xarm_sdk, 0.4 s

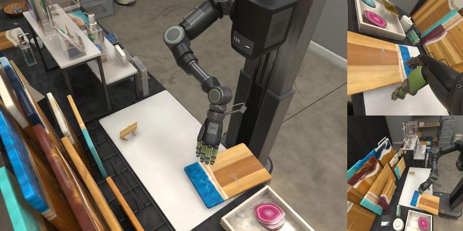R 378 179 74, -4 -4 -100, 79 60 -6, 83, tips 16 -2 113, 26 101 109, 7 102 114, -11 102 110, -29 98 91. Camera 884 635 961, -40 -56 -72, -82 57 1
arm.set_servo_cartesian([378.1, 178.6, 74.1, -176.7, 0.1, 127.3])
arm.set_gripper_position(850)
arm.move_thumb(15.9, -2.4, 113.4)
arm.move_index(25.6, 100.8, 109.3)
arm.move_middle(6.8, 102.2, 114.5)
arm.move_ring(-11.4, 101.8, 110.0)
arm.move_little(-29.2, 97.6, 90.8)

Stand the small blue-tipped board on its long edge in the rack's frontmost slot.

arm.set_servo_cartesian([367.1, 277.5, 123.1, -172.2, -0.5, 148.6])
arm.move_thumb(16.0, -2.3, 113.4)
arm.move_index(24.6, 100.8, 109.3)
arm.move_middle(6.9, 102.4, 114.5)
arm.move_ring(-11.3, 101.1, 110.1)
arm.move_little(-29.2, 97.8, 90.9)
